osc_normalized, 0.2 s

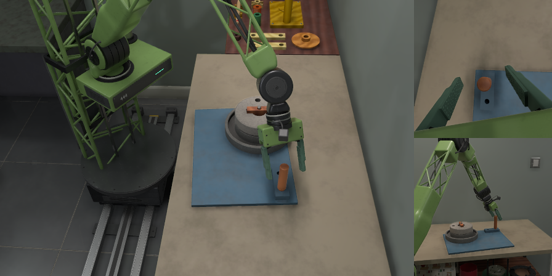R 943 -123 121, 42 -30 -86, -59 -81 0, 86. Base. Camera 1260 -788 995, -47 52 -71, 78 63 -5

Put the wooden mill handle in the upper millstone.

[0.002, -0.005, -0.130, 0.007, 0.006, 0.010, -0.66, 0.000, 0.000, 0.000]
